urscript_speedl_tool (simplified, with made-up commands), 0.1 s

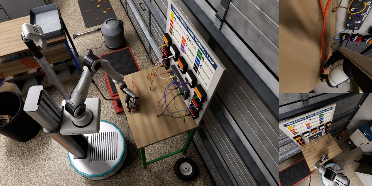R -152 1548 801, -12 56 -82, 99 1 -13, 7, tips 21 45 177, 22 86 178, 9 62 105, -14 57 94, -30 55 85. Base. Camera 1564, -5 85 53, 100 5 0

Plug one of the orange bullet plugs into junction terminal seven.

speedl(in_tool([-0.002, 0.004, -0.005, 0.00, 0.00, 0.00]), a=5)
rq_move(240)
set_thumb([0.000, 0.000, 0.000])
set_index([0.000, 0.000, 0.000])
set_middle([0.000, 0.000, 0.000])
set_ring([0.000, 0.000, 0.000])
set_little([0.000, 0.000, 0.000])
set_base([0.000, 0.000, 0.00])
